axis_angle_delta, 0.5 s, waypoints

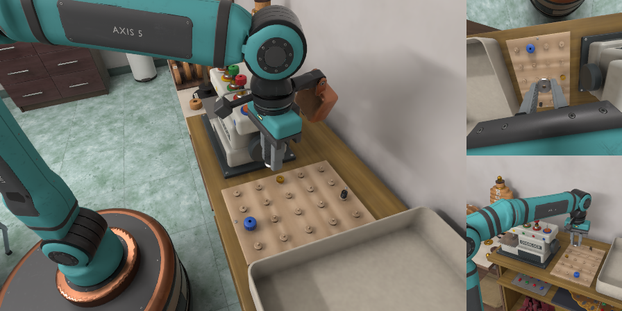R 534 -315 157, 0 -1 -100, 12 99 -1, 26. Camera 300 -634 530, 32 67 -67, 87 -49 -8

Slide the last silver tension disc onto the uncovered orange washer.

position: 4.4 14.6 8.6; rotation: 0.04 -0.02 -1.00 6.9; gripper: 0.0
